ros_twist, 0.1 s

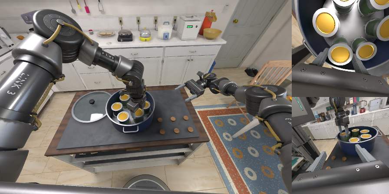R 590 -195 218, -44 87 -21, 89 45 0, 92. L 493 66 157, 0 0 -100, 85 -53 0, 72. Camera 129 3 685, 68 3 -73, 4 -100 0

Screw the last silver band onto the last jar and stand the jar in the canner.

right_twist: {linear: {x: 0.000, y: 0.000, z: 0.000}, angular: {x: 0.00, y: 0.00, z: 0.00}}
right_gripper: {position: 0.092}
left_twist: {linear: {x: -0.004, y: -0.001, z: -0.074}, angular: {x: 0.00, y: 0.03, z: 0.59}}
left_gripper: {position: 0.063}
